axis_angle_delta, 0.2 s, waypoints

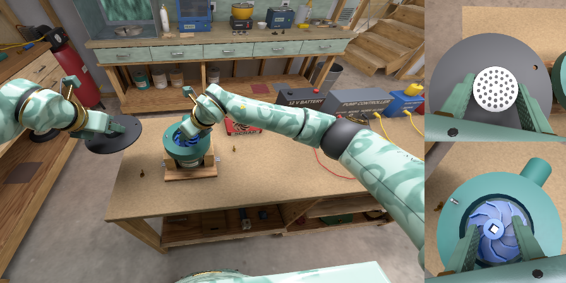R 528 35 1010, 38 40 -83, 72 -70 -1, 44. L 519 258 1066, 55 -13 -82, -25 -97 -1, 53. Base. Head -6 49. Camera 128 -8 1419, 65 -7 -75, -10 -99 0

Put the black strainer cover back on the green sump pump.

right position: 0.0 0.0 0.5; rotation: -0.43 -0.81 0.40 0.1
left position: 0.0 0.0 0.0; gripper: 4.3
base: 0.0 0.0 0.0
